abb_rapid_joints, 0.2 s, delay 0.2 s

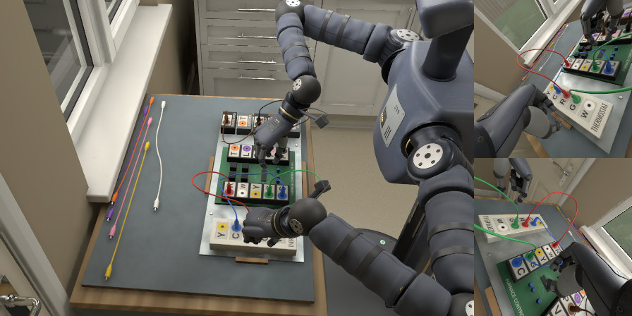R joints 97 24 -98 126 55 -69 80, 414 41 102, -2 6 -100, 85 52 2, 10, tips 12 29 124, 15 64 125, 6 44 75, -10 40 66, -21 39 59. L joints 47 88 -47 129 85 -54 12, 422 287 103, -3 -6 -100, -85 52 0, 9, tips 15 -30 124, 15 -64 126, 7 -43 74, -10 -40 66, -22 -39 60. Torso joints 631. Base. Camera 445 889 977, 5 -70 -71, -100 -8 1
T_ROB_R: MoveAbsJ [96.6,24.3,-97.7,126.2,55.0,-69.3,80.4], vmax, fine, tool0;
T_ROB_R: g_MoveTo 9.9;
T_ROB_R: Set_thumb [11.7,29.0,124.3];
T_ROB_R: Set_index [15.3,63.9,125.3];
T_ROB_R: Set_middle [6.4,43.9,74.5];
T_ROB_R: Set_ring [-10.1,39.9,66.2];
T_ROB_R: Set_little [-21.3,39.4,59.2];
T_ROB_L: MoveAbsJ [46.6,87.6,-46.9,129.4,84.8,-53.7,12.3], vmax, fine, tool0;
T_ROB_L: g_MoveTo 8.7;
T_ROB_L: Set_thumb [14.9,-29.8,124.5];
T_ROB_L: Set_index [15.2,-64.0,125.5];
T_ROB_L: Set_middle [6.6,-43.1,73.9];
T_ROB_L: Set_ring [-10.2,-40.3,65.7];
T_ROB_L: Set_little [-21.8,-38.7,59.8];
Set_torso [631.3];
Set_base [0.0,0.0,0.0];

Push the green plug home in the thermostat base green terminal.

T_ROB_R: MoveAbsJ [98.2,23.9,-98.0,126.1,56.9,-69.5,76.1], vmax, fine, tool0;
T_ROB_R: g_MoveTo 9.5;
T_ROB_R: Set_thumb [14.7,29.0,124.3];
T_ROB_R: Set_index [15.2,63.7,125.3];
T_ROB_R: Set_middle [6.3,43.9,74.7];
T_ROB_R: Set_ring [-10.2,39.9,65.5];
T_ROB_R: Set_little [-21.7,39.5,58.6];
T_ROB_L: MoveAbsJ [47.1,87.5,-46.4,129.8,84.6,-54.9,7.7], vmax, fine, tool0;
T_ROB_L: g_MoveTo 8.9;
T_ROB_L: Set_thumb [14.7,-29.2,124.5];
T_ROB_L: Set_index [15.3,-64.2,125.9];
T_ROB_L: Set_middle [6.5,-43.1,74.1];
T_ROB_L: Set_ring [-10.3,-40.3,65.7];
T_ROB_L: Set_little [-21.5,-38.6,59.9];
